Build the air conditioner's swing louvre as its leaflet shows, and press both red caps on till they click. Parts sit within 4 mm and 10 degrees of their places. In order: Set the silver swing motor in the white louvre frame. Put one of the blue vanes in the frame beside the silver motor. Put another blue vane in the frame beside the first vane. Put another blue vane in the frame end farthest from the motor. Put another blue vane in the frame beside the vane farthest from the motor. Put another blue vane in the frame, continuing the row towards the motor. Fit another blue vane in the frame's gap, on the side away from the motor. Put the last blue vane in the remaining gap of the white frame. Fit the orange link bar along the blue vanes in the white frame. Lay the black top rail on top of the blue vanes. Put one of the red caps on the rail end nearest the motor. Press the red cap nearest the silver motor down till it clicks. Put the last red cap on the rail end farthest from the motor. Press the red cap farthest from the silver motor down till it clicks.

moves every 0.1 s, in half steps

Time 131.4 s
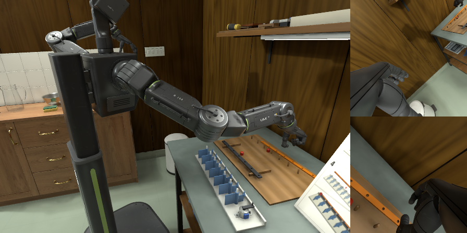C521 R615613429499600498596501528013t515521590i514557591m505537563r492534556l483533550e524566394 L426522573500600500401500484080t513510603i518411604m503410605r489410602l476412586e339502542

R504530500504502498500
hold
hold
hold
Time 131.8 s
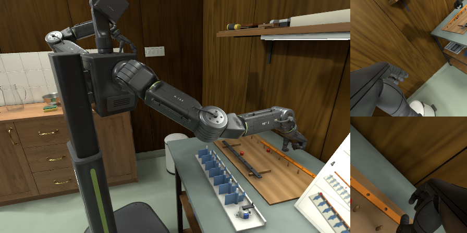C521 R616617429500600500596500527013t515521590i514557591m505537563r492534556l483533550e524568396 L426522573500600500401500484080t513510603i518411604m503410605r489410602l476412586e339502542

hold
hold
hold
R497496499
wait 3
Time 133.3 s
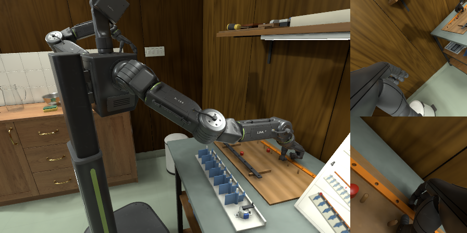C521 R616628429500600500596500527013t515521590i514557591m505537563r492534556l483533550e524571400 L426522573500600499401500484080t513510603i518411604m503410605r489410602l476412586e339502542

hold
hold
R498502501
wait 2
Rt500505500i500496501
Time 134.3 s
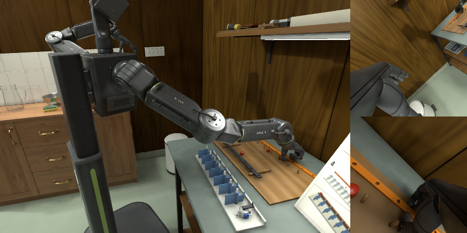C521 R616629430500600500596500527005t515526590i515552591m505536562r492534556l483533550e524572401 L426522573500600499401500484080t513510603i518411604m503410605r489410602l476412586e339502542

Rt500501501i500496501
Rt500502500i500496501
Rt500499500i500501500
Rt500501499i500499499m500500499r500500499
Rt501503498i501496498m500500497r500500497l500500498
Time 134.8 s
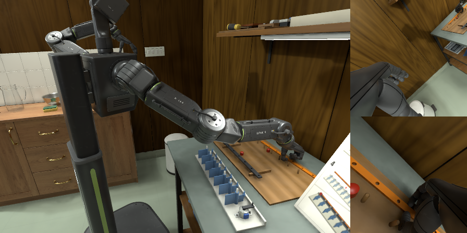C521 R616629430500600500596500527004t515527590i515550591m505537562r492534555l483533550e524572401 L426522573500600499401500484080t513510603i518411604m503410605r489410602l476412586e339502542

R499496498
R497490499t500504499m500500497l500500498
R497480499i500496499m500500497r500500498l501500498
R497472499t500505499r500500498
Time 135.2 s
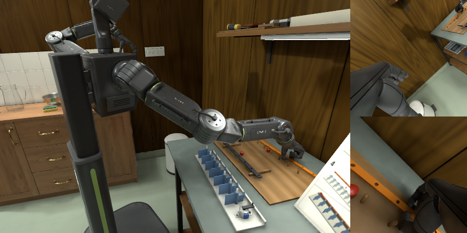C521 R616627429500600500596500527003t515528590i515549591m505537558r492534552l483533547e524571400 L426522573500600499401500484080t513510603i518411604m503410605r489410602l476412586e339502542

R499468498i501495498m500500497r500500498l500500498
R499468498r500500498l500500498
R499474498
Rm500500498r500500498l500500498
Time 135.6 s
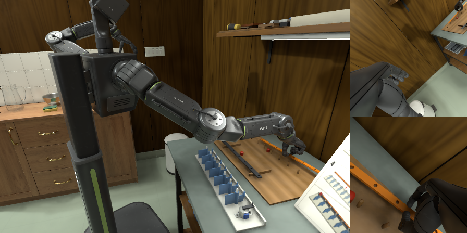C521 R616623429500600500596500527003t515528590i516549591m505537555r492534550l482533545e524570398 L426522573500600499401500484080t513510603i518411604m503410605r489410602l476412586e339502542

R497492499
hold
Rm500501499r500501499l500501499
hold
R496496500
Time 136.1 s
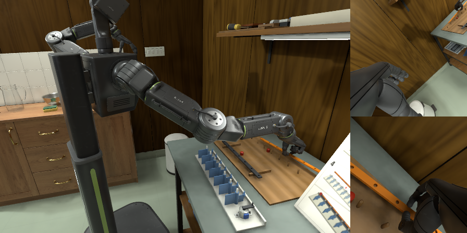C521 R616622429500600500596500527003t515528591i516549591m505537553r492534548l482534543e524570398 L426522573500600499401500484080t513510603i518411604m503410605r489410602l476412586e339502542

R482492495500502500500
R466486490t501505498m500500499r500501499l500501499
R446486484500506500500
R431488480502506499500
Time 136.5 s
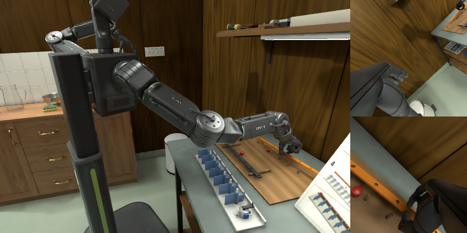C521 R610621428500600500597500525003t515528591i516549591m505538552r492535547l482535542e521570392 L426522573500600499401500484080t513510603i518411604m503410605r489410602l476412586e339502542

R422494480500508500500
R419496479501508502500e457472421
R417500480501510502500
R417502480501510502500
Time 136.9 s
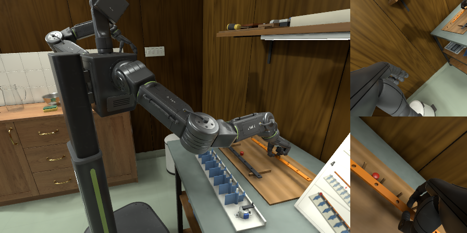C521 R597620424501600500598499520003t515528591i516549591m505538552r492535547l482535542e514566378 L426522573500600499401500484080t513510603i518411604m503410605r489410602l476412586e339501542

R419510479501508502500
R424516481501508502500
R445526487
R467532491
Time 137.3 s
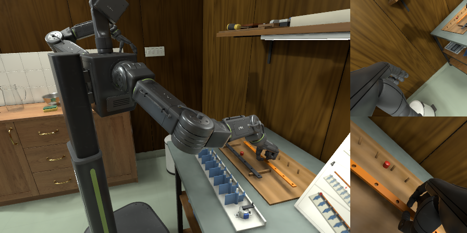C521 R586623421501600500599499516003t515528591i516549591m505538552r492535547l482535542e508560369 L426522573500600499401500484080t513510603i518411604m503410605r489410602l476412586e339501542

R485526496
hold
hold
R497500499
hold
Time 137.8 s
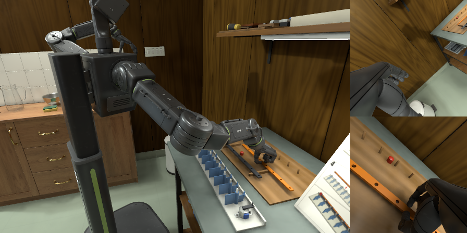C521 R585626421500600500599500516003t515528591i516549591m505538552r492535547l482535542e507562369 L426522573500600499401500484080t513510603i518411604m503410605r489410602l476412586e339501542

hold
Rt500503499i500497499
Rt501500500i500499500
Rt500499500i500501500
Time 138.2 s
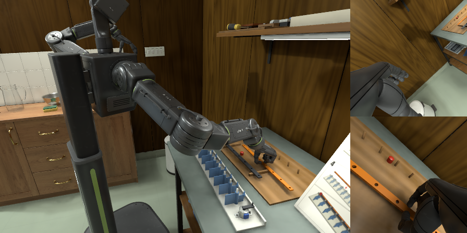C521 R585626421500600500599500516004t515527591i515549592m505538552r492535547l482535542e507562369 L426522573500600499401500484080t513510603i518411604m503410605r489410602l476412586e339501542

Rt500498500i500502500
Rt500497500i500503500
Rt500497500i500503500
Rt499496500i499505500m500499504r500499503l500499502
Rm500500505l500498504
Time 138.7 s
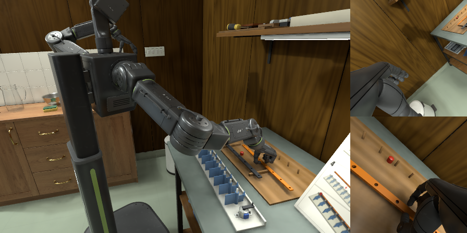C521 R585626421500600500599500516009t515524591i515554592m505537553r492535548l482535543e507562369 L426522573500600499401500484080t513510603i518411604m503410605r489410602l476412586e339501542

Ri499503500m500500505r500498504l500499503
Rm500500505r500499505l501499505
R497492499m500500504
R497478499m500500504
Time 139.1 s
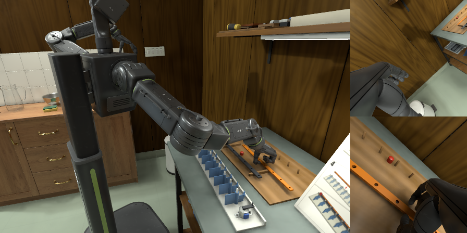C521 R585626421500600500599500516012t514522591i514557592m505537560r492533554l482533548e507561369 L426522573500600499401500484080t513510603i518411604m503410605r489410602l476412586e339501542

R498458501r500500501
R498442501r500500501l500500501
R500438500
R497446499
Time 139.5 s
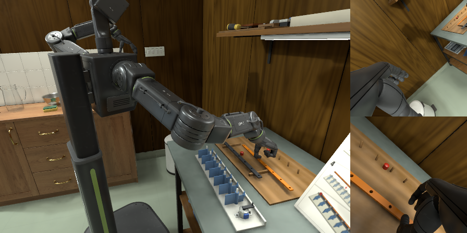C521 R585618421500600500599500516012t514522591i514557592m505537562r492533555l482533550e508555367 L426522573500600499401500484080t513510603i518411604m503410605r489410602l476412586e339501542

R498460501
hold
hold
hold
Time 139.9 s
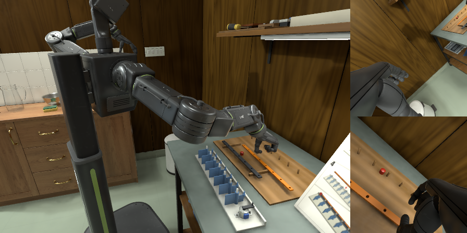C521 R585613421500600500599500516012t514522591i514557592m505537562r492533555l482533550e509552366 L426522573500600499401500484080t513510603i518411604m503410605r489410602l476412586e339501542

R499498498
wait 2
Rt500498503i500504504m500500503
Rt500490510i498513511m499504519
Rt500478514i502524513m499523537
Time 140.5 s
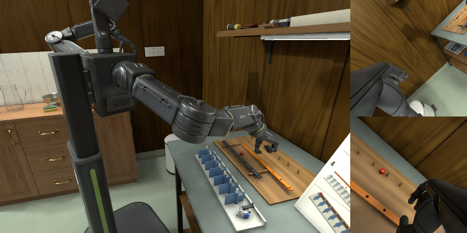C521 R585613421500600500599500516018t514519595i514562598m505537569r492533555l482533550e509551366 L426522573500600499401500484080t513510603i518411604m503410605r489410602l476412586e339501542

Rt501473509i505526507m500544537
Rt499479503i505514502m501544522
Rt498489499i504507499m501532506
Rt498495499
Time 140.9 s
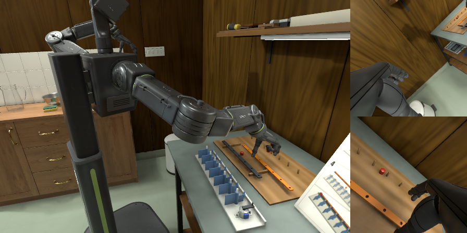C521 R585613421500600500599500516081t514491604i518587605m505584606r492533555l482533550e509551366 L426522573500600499401500484080t513510603i518411604m503410605r489410602l476412586e339501542

hold
R498498501t500503501i501497501m500498500
R496496502495498498500t500510501i500491501m500491500
R495496503488496499500t500515501i500488500m500489499
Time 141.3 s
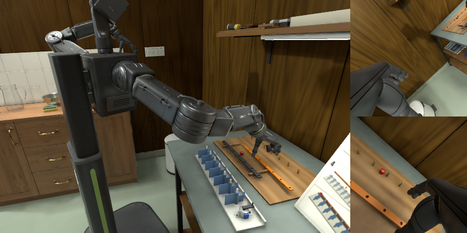C521 R585613421500600500599500516078t513494604i520584606m505585606r492533555l482533550e509551366 L426522573500600499401500484080t513510603i518411604m503410605r489410602l476412586e339501542

R495496503488496499500t500512500i500492499m500489499
Rt500510500i500496498m500488500
R497498499497498499500t500511500i500494499m500488500
Rt500513500i500489500m500488500
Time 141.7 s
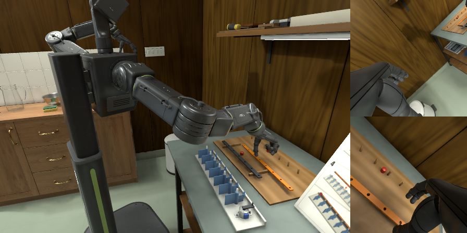C521 R584613421501600495598500518050t513509605i519573605m505570605r492533555l482533550e509552367 L426522573500600499401500484080t513510603i518411604m503410605r489410602l476412586e339501542

Rt500511500i500488500m500489500
Rt500503500i500489500m500495500
Rt500503500i500495500m500496500
Rt500501500i501500500m500499500
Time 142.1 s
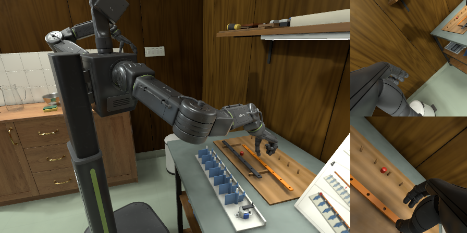C521 R584612421501600495598500518030t513518605i519560605m505560605r492533555l482533550e509552367 L426522573500600499401500484080t513510603i518411604m503410605r489410602l476412586e339501542

R498506501500502500500t500507498i500499499m500496499r500501499l500500499
R498518501500506500500t500502500i500499500m500499500r499500500l500501500
R498532501500508500500t500505499i500496500m500498500r500500499l500500499
R498544501t500499500i500501500m500501500r500500501l500500501
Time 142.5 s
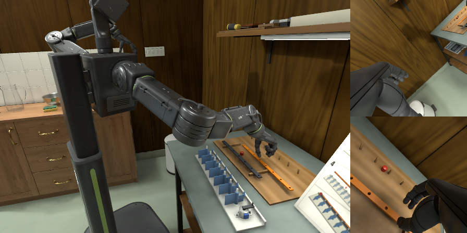C521 R584614421501600494599500516024t513522604i520559605m505558605r492534555l482533550e509555367 L426522573500600499401500484080t513510603i518411604m503410605r489410602l476412586e339501542

R498546501t500498500i500499500m500501500
R498542501
R498530501
R498520501
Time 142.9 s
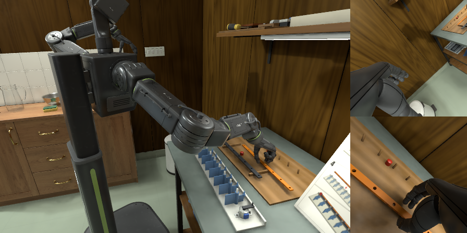C521 R584622422501600494599500514025t513521604i520558605m505559605r492534556l482533550e508561369 L426522573500600499401500484080t513510603i518411604m503410605r489410602l476412586e339501542

R497512499
Ri500501500
hold
hold
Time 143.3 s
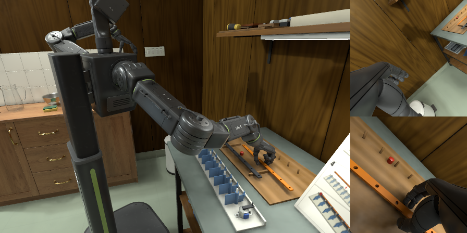C521 R584624422501600494599500515026t513521604i520559605m505559605r492534556l482533550e508562370 L426522573500600499401500484080t513510603i518411604m503410605r489410602l476412586e339501542

hold
R500498500t500504500i500496500m500496500
hold
Rt500504500i500495500m500496500
Rt500503500i500495500m500496500
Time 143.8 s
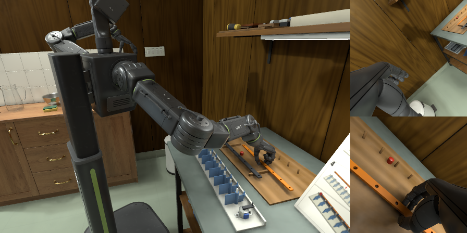C521 R584624422501600494599500515017t513525604i520554605m505554605r492534556l482533550e508562370 L426522573500600499401500484080t513510603i518411604m503410605r489410602l476412586e339501542

Rt500503500i500495500m500496500
Rt500503500i500495500m500496500
Rt500503500i500495500m500496500
Rt500499500i500499500m500496500
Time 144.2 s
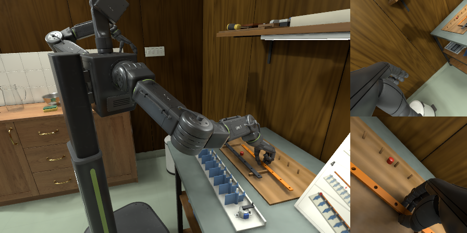C521 R584624422501600494599500514011t513526604i520550606m505550605r492534556l482533550e508562370 L426522573500600499401500484080t513510603i518411604m503410605r489410602l476412586e339501542

Rm500495500
Rt500505499i499497499m500499499r500500499l500500499
R497494499t500507498r500500498l500500498
R497488499i500497499r500500497
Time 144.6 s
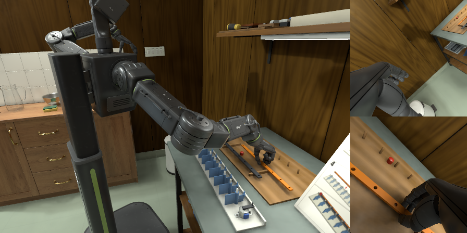C521 R584624422501600494599500515010t513526604i520549605m505549605r492534555l482533549e508562370 L426522573500600499401500484080t513510603i518411604m503410605r489410602l476412586e339501542

R497474499t500505499l501500498
R497460499t501504499m500498499r500500498l501500498
R498446501r500501498
R500438500
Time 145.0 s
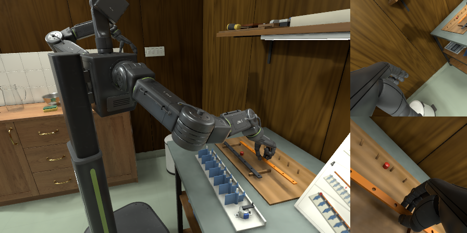C521 R584617422501600495599500514010t513527604i520549605m505550605r492534552l483533547e508558368 L426522573500600499401500484080t513510603i518411604m503410605r489410602l476412586e339501542

R500442500
R498452501
R497466499
R497480499
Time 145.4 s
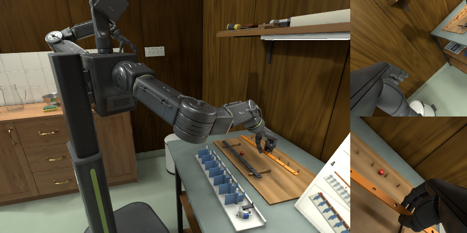C521 R584609422501600494599500515010t513527604i520549605m505550605r492535551l483533547e509552367 L426522573500600499401500484080t513510603i518411604m503410605r489410602l476412586e339501542

hold
hold
hold
hold
R484492490500502500500e501452488
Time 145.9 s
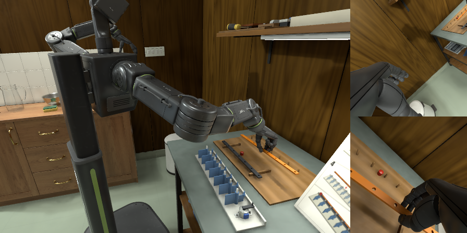C521 R584609422501600494599500515010t513527604i520549605m505550605r492535551l483533547e509551366 L426522573500600499401500484080t513510603i518411604m503410605r489410602l476412586e339501542

R470486483502502499500e513376489
R447486477502500499500e522302505
R430490469503500501500e516302519
R409494459504500505500
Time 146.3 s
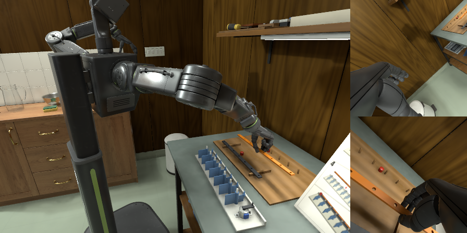C521 R578607418502600495599498514010t513527604i520549605m505550605r492535551l483533547e512526366 L426522573500600500401500484080t513510603i518411604m503410605r489410602l476412586e339502542

R390496446507502505500
R378498436507502505500
R373504435507502505500t502505499i499497499l500501499
R383514441507502505500
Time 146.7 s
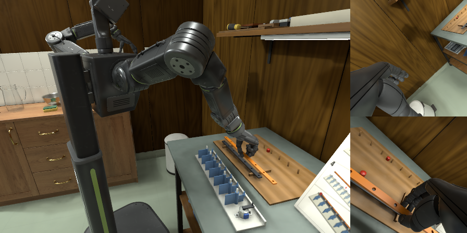C521 R559607410500600499599500514010t513527604i520549605m505550605r492535551l482533547e505508366 L426522573500600499401500484080t513510603i518411604m503410605r489410602l476412586e339502542

R401526452
R428536466504500505500
R456540481
R478534491
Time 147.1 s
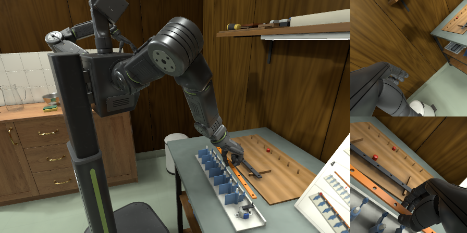C521 R546612403499600502599501513010t514527604i520549605m505550605r492535551l482534546e499508362 L426522573500600499401500484080t513510603i518411604m503410605r489410602l476412586e339502542

R492522497
hold
hold
hold
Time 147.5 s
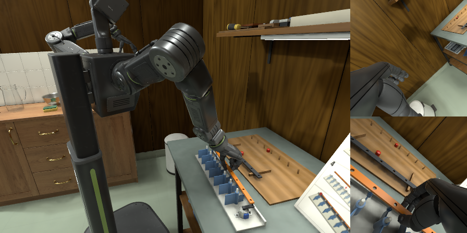C521 R545615403498600502599502513010t514527604i520549605m505550605r492535551l482534546e500510361 L426522573500600500401500484080t513510603i518411604m503410605r489410602l476412586e339502542

hold
R497500499503496501500
R497500499503492501500
R499500498503492501500
hold
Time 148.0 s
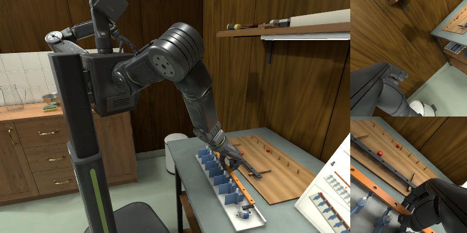C521 R544615403497600503599502517010t514527604i520549605m505550605r492535551l482534546e499510361 L426522573500600500401500484080t513510603i518411604m503410605r489410602l476412586e339502542

hold
hold
R500500500500498500500
hold
R500502500
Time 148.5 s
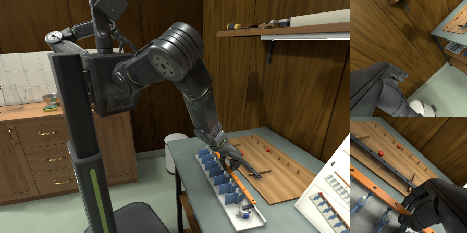C521 R545615403497600503598502518010t514527604i520549605m505550605r492535551l482534546e499510361 L426522573500600500401500484080t513510603i518411604m503410605r489410602l476412586e339502542

R500504500500498500500t500505499m500499500
R500506500
R500508500
R498508501
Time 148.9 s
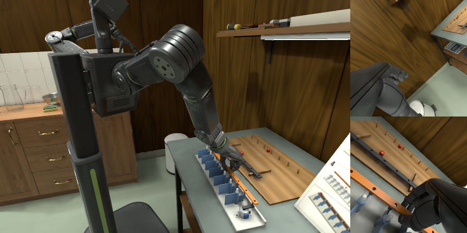C521 R545616403497600503598502519010t513527604i520549605m505550605r492535551l482534546e500511361 L426522573500600500401500484080t513510603i518411604m503410605r489410602l476412586e339502542

R498508501
hold
hold
hold
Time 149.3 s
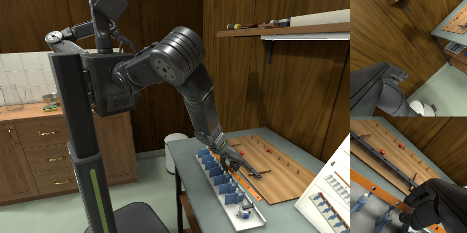C521 R545617403497600503598502519005t513530604i519546604m505549605r492535551l482534546e500512361 L426522573500600500401500484080t513510603i518411604m503410605r489410602l476412586e339502542

Rm500499499
hold
Rm500499500
Rt500505499i500498500m500497500
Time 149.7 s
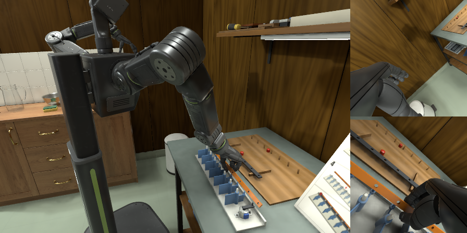C521 R545617403497600503598502519003t514531603i519546604m505548604r492535551l482534546e500512361 L426522573500600500401500484080t513510603i518411604m503410605r489410602l476412586e339502542

Rt500508498i499496499m500496499r499501498l500500499
Rt500508497m500496498l500500498
Ri499495498m500496498r500500498
Rt501505498i500496499r500501498l500501498
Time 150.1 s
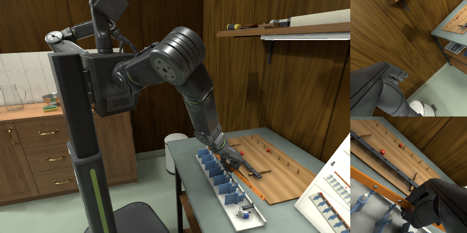C521 R545617403497600503598502519000t513536602i519544604m505544603r492535549l482534544e500512361 L426522573500600500401500484080t513510603i518411604m503410605r489410602l476412586e339502542

hold
Rr500501498
hold
R500496500
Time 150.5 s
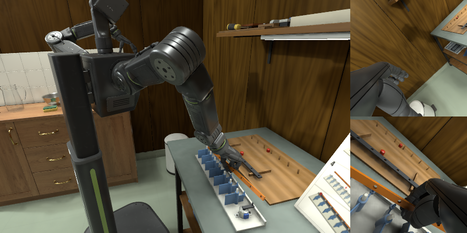C521 R545617403497600503598502519000t513536602i520543604m505544603r492536547l482535543e500512361 L426522573500600500401500484080t513510603i518411604m503410605r489410602l476412586e339502542

R500476500
R504456505
R526442527500502500500e509454524
R556444557500504500500
